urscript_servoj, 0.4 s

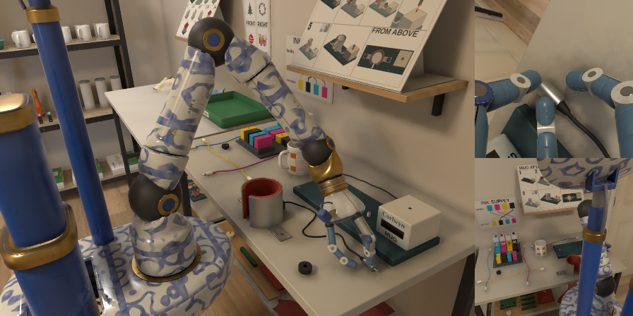R joints -14 25 -34 125 -48 31 -64, 416 -250 27, 1 -62 -79, 1 79 -62, 24, tips 0 -22 147, 18 11 146, -17 0 142. Torso joints 412. Base. Camera -66 -675 561, 39 82 -43, 89 -46 -6
servoj([-0.2455, 0.4316, -0.5878, 2.1804, -0.8397, 0.5458, -1.1222])
rq_move(212)
set_thumb([0.000, -0.022, 0.147])
set_index([0.018, 0.011, 0.146])
set_middle([-0.017, 0.000, 0.142])
set_torso([0.412])
set_base([0.000, 0.000, 0.0000])

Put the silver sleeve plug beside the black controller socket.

servoj([-0.2246, 0.4625, -0.5750, 2.1623, -0.8235, 0.5370, -1.1379])
rq_move(178)
set_index([0.019, 0.011, 0.147])
set_middle([-0.035, 0.029, 0.151])
set_base([0.000, 0.000, -0.0001])
